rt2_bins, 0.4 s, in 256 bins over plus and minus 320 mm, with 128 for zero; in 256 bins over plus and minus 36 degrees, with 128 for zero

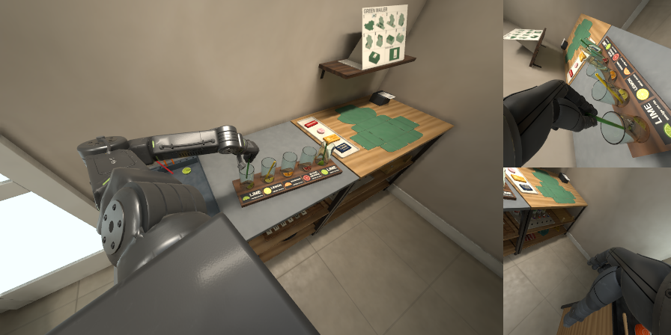R 387 -390 1310, 0 0 -100, 100 0 0, 81, tips 13 -10 103, 18 89 104, 3 90 105, -11 90 102, -24 88 86. L 402 435 1098, 4 27 -96, -100 9 -2, 0, tips 12 -32 105, 20 -44 106, 5 -41 106, -8 -35 51, -18 -34 46. Base. Head 50 48. Camera 102 60 1586, 43 51 -74, 76 -64 0

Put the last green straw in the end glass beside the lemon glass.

0 128 128 128 128 128 128 0 128 128 128 128 128 128 128 128 128 128 128 128 128 128 128 129 127 114 140 128 129 201 128 135 129 129 122 129 128 122 128 128 128 129 128 128 129 128 128 128 128 128
